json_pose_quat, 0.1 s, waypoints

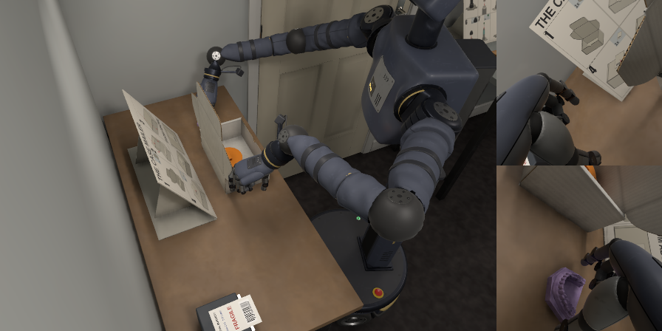R 644 -288 33, 31 -1 -95, 4 100 1, 61, tips 15 -5 125, 15 99 126, 7 43 74, -10 40 66, -22 39 60. L 500 221 212, 0 0 -100, -100 0 0, 47, tips 15 -5 124, 15 -89 125, 6 -43 74, -10 -41 66, -21 -39 60. Base. Camera 537 889 1068, -4 -66 -75, -100 4 1
{"right": {"position": [0.644, -0.288, 0.033], "rotation": [0.155, 0.019, 0.988, 0.000], "gripper": 0.061, "thumb": [0.015, -0.005, 0.125], "index": [0.015, 0.099, 0.126], "middle": [0.007, 0.043, 0.074], "ring": [-0.010, 0.040, 0.066], "little": [-0.022, 0.039, 0.060]}, "left": {"position": [0.500, 0.221, 0.212], "rotation": [0.000, -0.708, 0.707, 0.000], "gripper": 0.047, "thumb": [0.015, -0.005, 0.124], "index": [0.015, -0.089, 0.125], "middle": [0.006, -0.043, 0.074], "ring": [-0.010, -0.041, 0.066], "little": [-0.021, -0.039, 0.060]}, "base": [0.000, 0.000, 0.000]}

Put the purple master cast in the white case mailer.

{"right": {"position": [0.650, -0.289, 0.014], "rotation": [0.155, 0.017, 0.988, -0.001], "gripper": 0.060, "index": [0.015, 0.098, 0.126], "little": [-0.021, 0.038, 0.059]}, "left": {"rotation": [0.001, -0.708, 0.706, 0.000], "index": [0.015, -0.088, 0.125], "middle": [0.006, -0.043, 0.073]}, "base": [0.000, 0.000, -0.001]}
